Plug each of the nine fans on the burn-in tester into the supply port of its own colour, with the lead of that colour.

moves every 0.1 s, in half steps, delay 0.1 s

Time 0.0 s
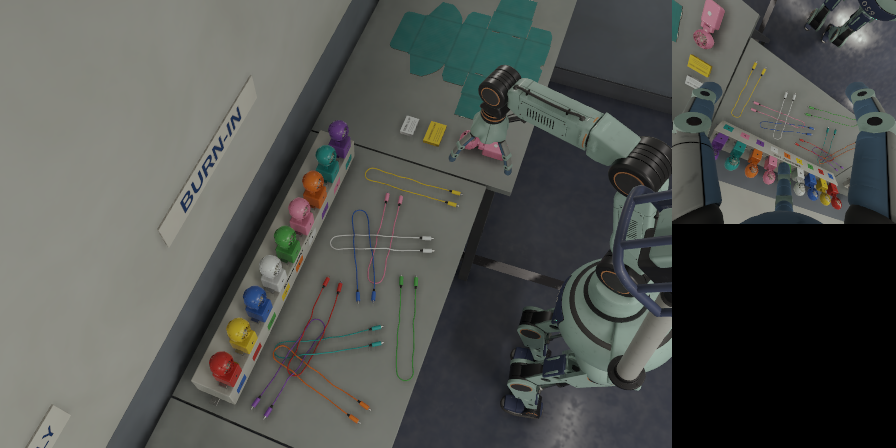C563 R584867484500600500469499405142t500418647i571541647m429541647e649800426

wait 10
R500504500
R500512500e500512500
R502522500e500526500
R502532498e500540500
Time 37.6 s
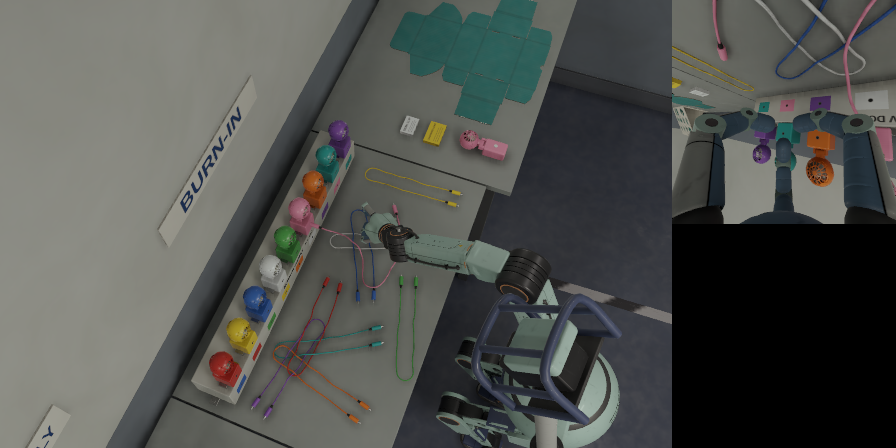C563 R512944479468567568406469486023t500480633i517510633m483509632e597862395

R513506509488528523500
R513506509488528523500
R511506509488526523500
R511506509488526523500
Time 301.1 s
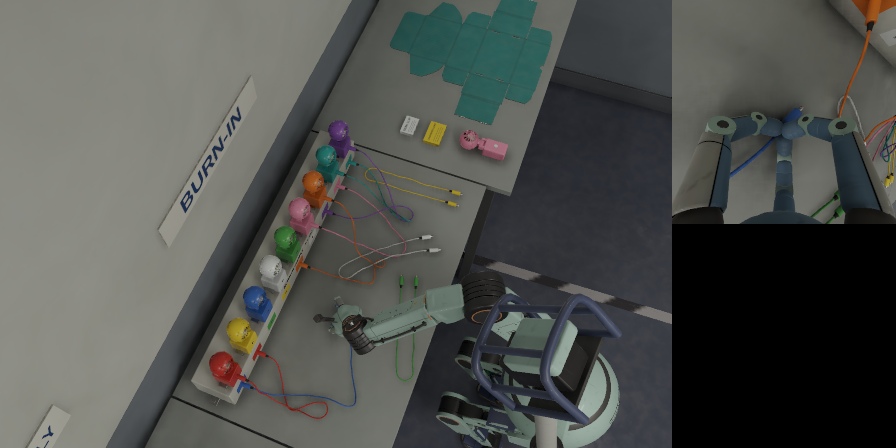C563 R489971416477580556564470570001t500490633i505503630m492506633e576872387

R500482500t500506496i495497497m507495494
R500480500m508495494
R500476500t500507495i494497496m509494493
R500472500
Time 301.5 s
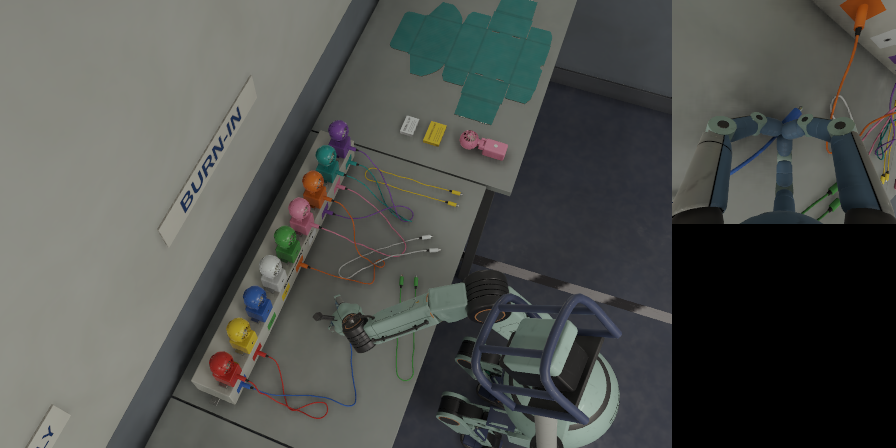C563 R489967416477580556564470570001t500490633i505503630m492506633e578871387

R500476498
R500484500
R500492500
hold
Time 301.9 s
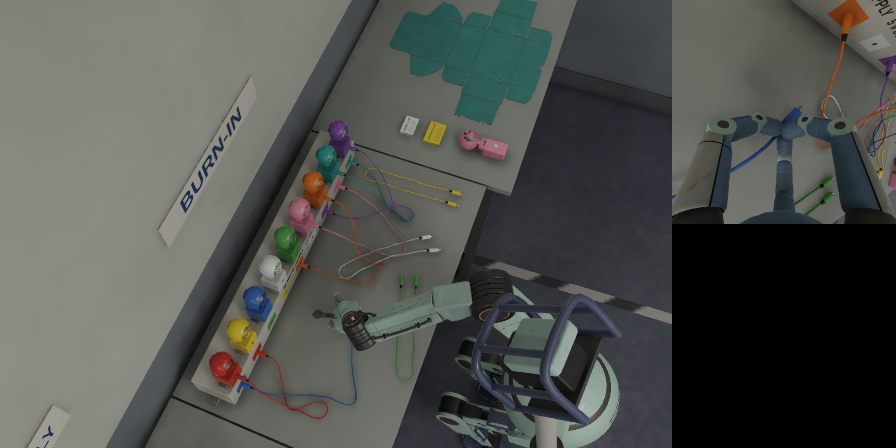C563 R489963416476580556564470570001t500490633i505503630m492506633e580870387

hold
R496486498504492496500
R493470493509484495500
R485464488513478493500
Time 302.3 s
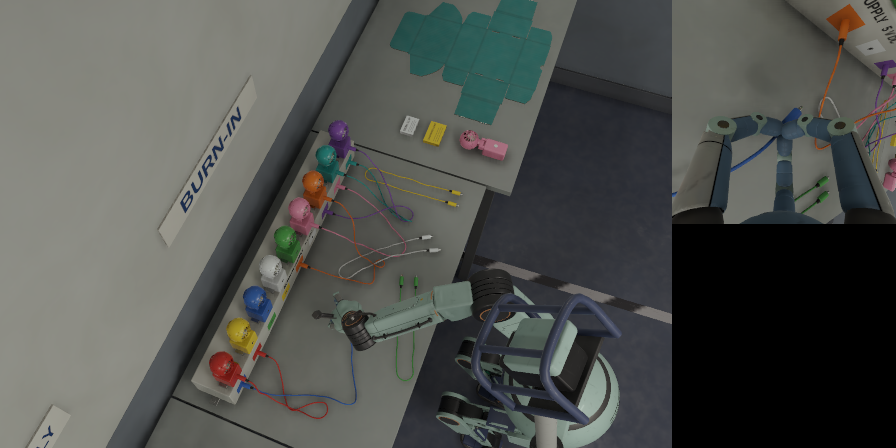C563 R488960415475579557559466573001t500490633i505503630m492506633e581869386

R477466486515474489500
R474470483515472487500
R470472479515472487500
R468476479517472488500
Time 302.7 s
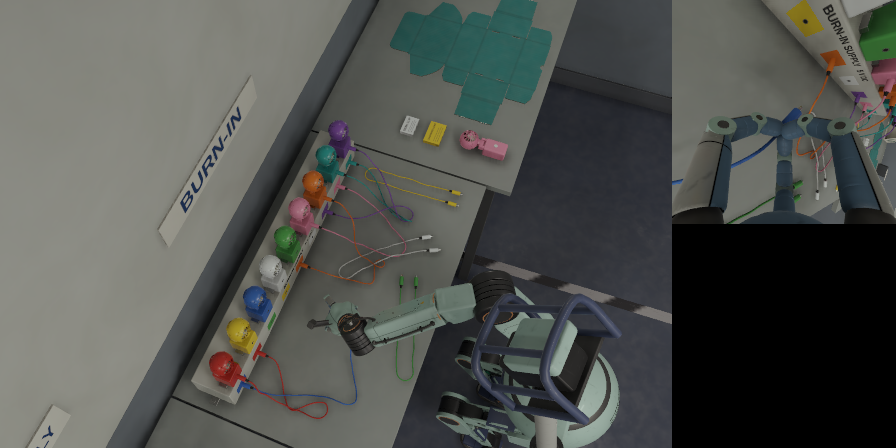C563 R483953411469574559540454579001t500490633i505503630m492506633e580869385

R466478478517472488500
R464480478517472488500
R462480478519474488500
R460482478519474488500
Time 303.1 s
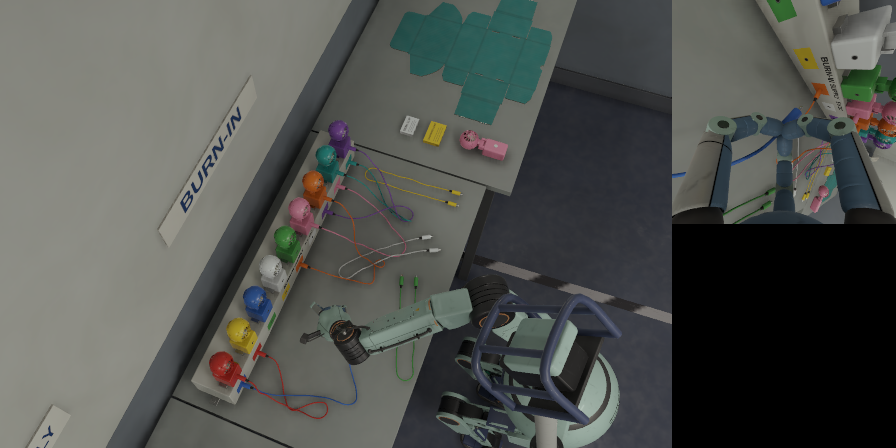C563 R475948407464569562519440578001t500490633i505503630m492506633e577871382

R460484480519474488500
R458484480519476488500
R454486479521478488500
R449488483521478488500
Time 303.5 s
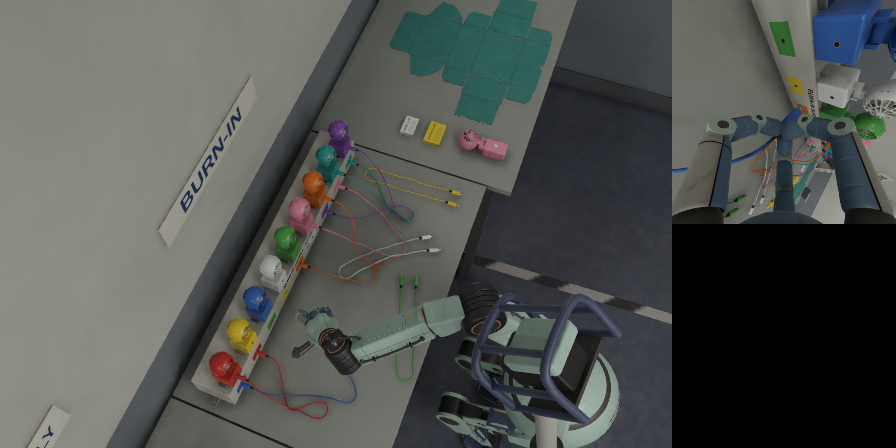C563 R464944402458562566496426568001t500490633i505503630m492506633e571875379

R447490487521480488500
R448494493519484492500
R454500499513490495500t500508495i493496495m510493492
R474500501506496499500t500507495m510494492
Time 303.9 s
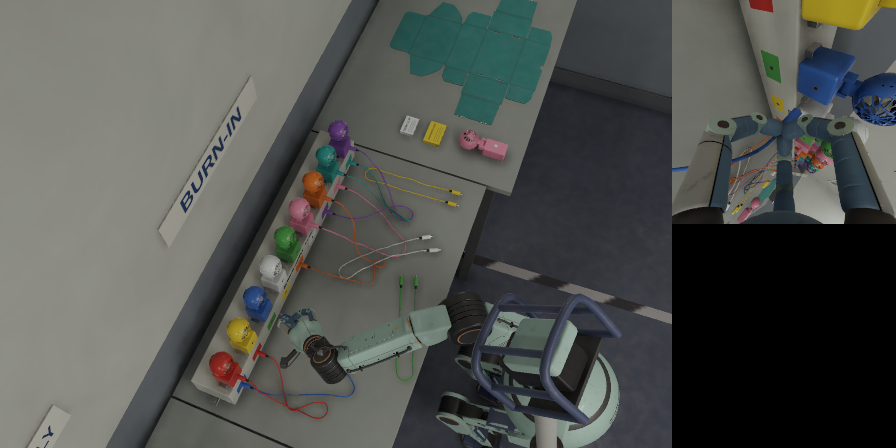C563 R453943401455557568485420558001t500490633i505503630m492506633e564882377

R492500501i494496496
hold
hold
hold
hold
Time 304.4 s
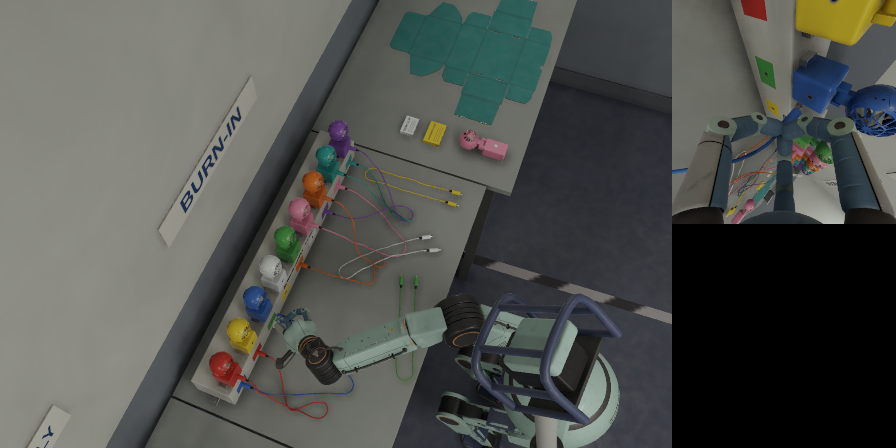C563 R453943401454557568486419558001t500490633i505503630m492506633e563883377

hold
hold
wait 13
R494500499502502498500
R486498501
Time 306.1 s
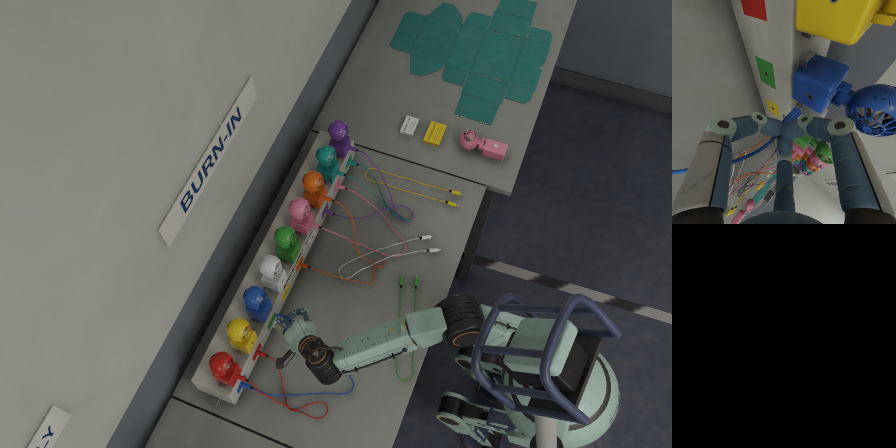C563 R452943401455557569485419557001t500490633i505503630m492506633e562883376

R482498500504504498500
R484498502504506498500
R487500505
R493502511
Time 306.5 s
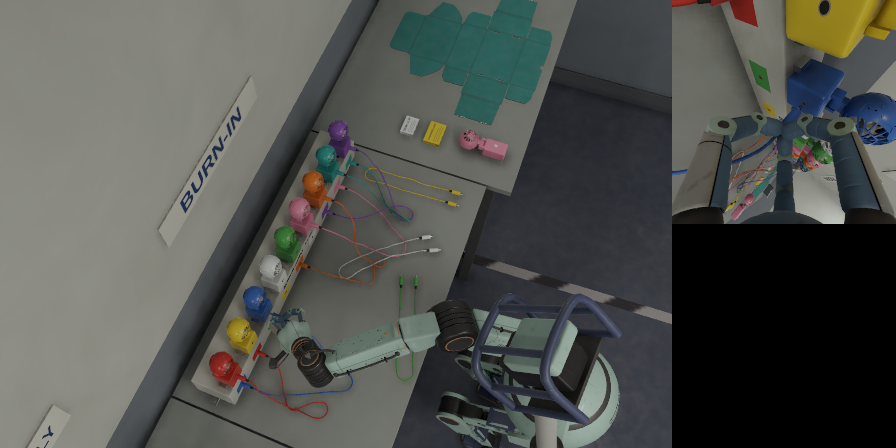C563 R449943401458556571486418556001t500490633i505503630m492506633e559887375

R497502512
R497502510
R493502505
R492500501
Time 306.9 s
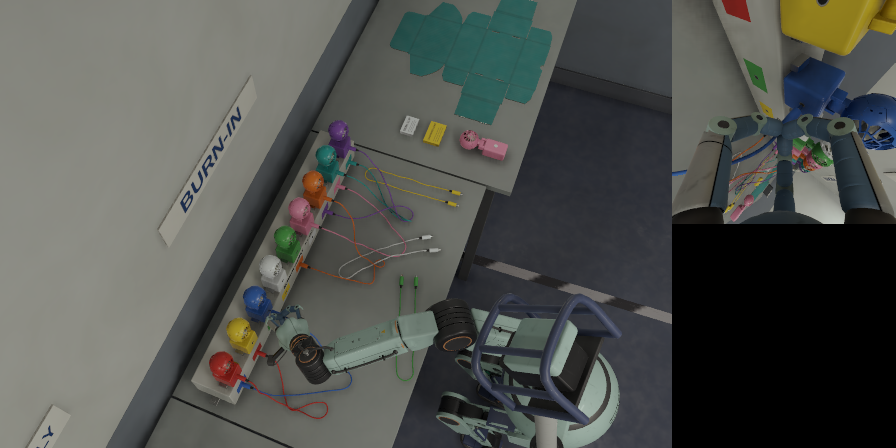C563 R448943403457556571486418556001t500490633i505503630m492506633e558888376

R490498501
R490498503t500508495i493496495m510493492
R487500505t500509494i492495494m512492491
R487500507t500510493i491495493m513492489
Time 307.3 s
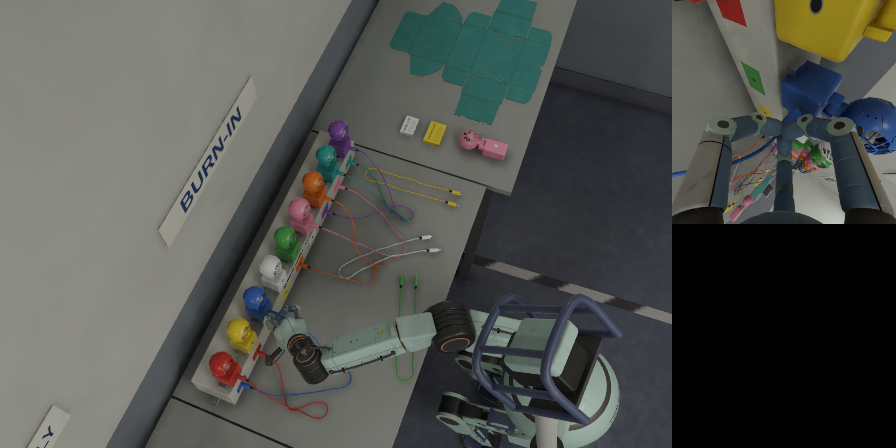C563 R447943403458556571486418556001t500490633i504502630m491505633e557890375

R485502509
R485502509i491495493
Rm514492489
hold
